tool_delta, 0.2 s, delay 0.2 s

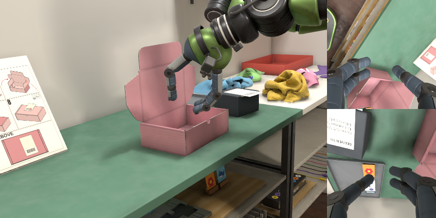R 146 213 1241, -24 95 18, -49 4 -87, 27, tips 0 -22 145, 12 22 147, -12 21 146. L 37 177 733, -39 88 27, -90 -42 10, 38, tips 0 28 146, 12 -27 147, -12 -27 146. Base. Camera 1189, -1 26 97, 100 6 0

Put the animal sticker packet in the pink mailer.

R420455498496517494501t500500500i500500500m500500500 L500500500500500500501t500500500i500500500m500500500 B500500500
